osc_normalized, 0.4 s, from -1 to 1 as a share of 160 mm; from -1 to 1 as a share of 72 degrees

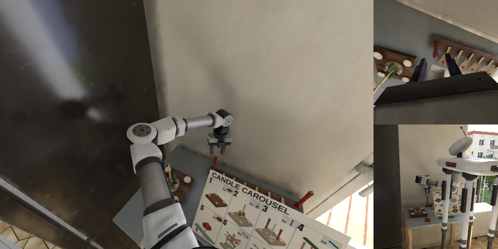R 771 37 948, -1 -1 -100, 37 -93 0, 46. Base. Camera 253 29 1490, 77 27 -58, 33 -94 0

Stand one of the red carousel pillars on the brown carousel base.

[0.002, -0.003, -0.025, 0.000, 0.000, 0.000, 0.16, 0.000, 0.000, 0.000]
